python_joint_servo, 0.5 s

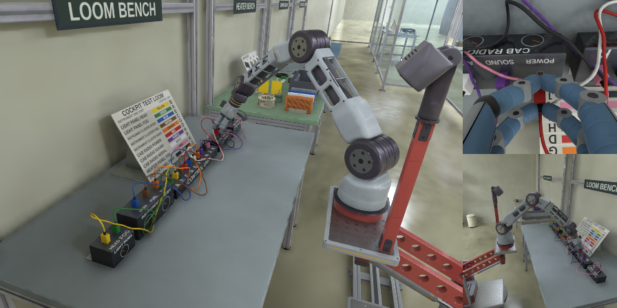R joints 33 41 88 30 30 -146, 924 -336 110, 47 0 -88, 1 100 0, 0, tips 18 -4 147, 18 6 147, -18 9 146, -18 -9 147. Torso joints 415. Base. Camera 420 1015 679, 28 -86 -44, -94 -33 4
arm.servo_j([0.568, 0.715, 1.542, 0.528, 0.524, -2.545])
arm.gripper.move(0.000)
arm.move_thumb(0.018, -0.004, 0.147)
arm.move_index(0.018, 0.006, 0.147)
arm.move_middle(-0.018, 0.009, 0.146)
arm.move_ring(-0.018, -0.009, 0.147)
torso.move(0.415)
base.move(0.000, 0.000, 0.000)

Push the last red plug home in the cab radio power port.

arm.servo_j([0.556, 0.755, 1.504, 0.523, 0.519, -2.531])
arm.move_thumb(0.018, 0.007, 0.141)
arm.move_index(0.018, -0.011, 0.138)
arm.move_middle(-0.018, -0.007, 0.139)
arm.move_ring(-0.018, 0.009, 0.138)
